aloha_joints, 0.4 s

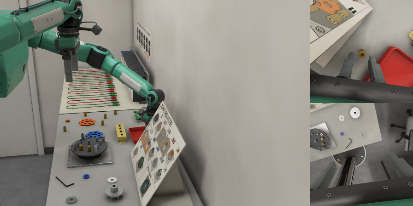R joints 125 65 -100 128 114 -98 63, 410 -289 509, 0 0 -100, 0 -100 0, 110. L joints 67 15 -95 51 -90 70 -108, 685 114 55, -14 -11 -98, -61 79 0, 30. Torso joints 817. Base. Camera 609 -1414 843, 6 93 -37, 100 -6 1
[1.175, 0.265, -1.656, 0.884, -1.577, 1.230, -1.880, 0.27, 2.176, 1.141, -1.747, 2.235, 1.998, -1.711, 1.103, 1.00, 0.817, 0.000, 0.000, 0.000]

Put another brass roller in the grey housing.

[1.118, 0.219, -1.663, 0.791, -1.586, 1.181, -1.925, 0.27, 2.176, 1.141, -1.747, 2.236, 1.998, -1.711, 1.103, 1.00, 0.817, 0.000, 0.000, 0.000]
